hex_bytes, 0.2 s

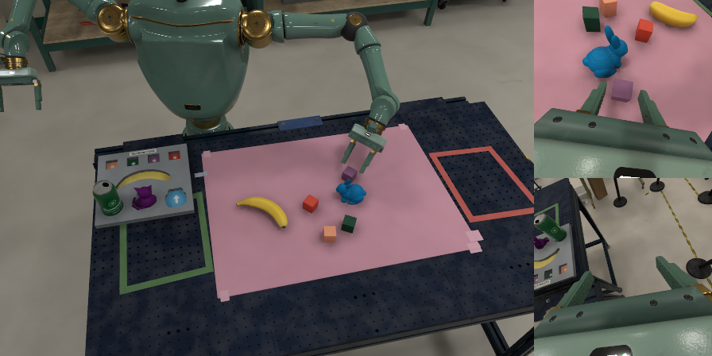R -807 989 1119, 5 68 -74, -100 2 -6, 110. L 270 1115 974, -45 71 -55, -78 0 63, 56. Base. Camera 1170, -1 77 64, 100 1 0

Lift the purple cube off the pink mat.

8008008008008008000007A38078DF80A7FF7F77CE800800800
